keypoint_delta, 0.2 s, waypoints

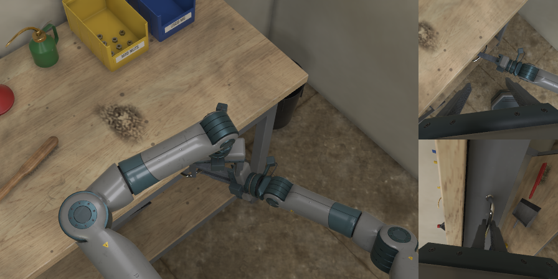R 8 1631 891, -82 32 47, 26 95 -19, 13. L 43 1416 763, 0 99 14, 100 -1 3, 100. Camera 2427, 2 86 52, 100 -2 0

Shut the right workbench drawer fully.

R485500514506516498501492503 L499500500501500500501500500
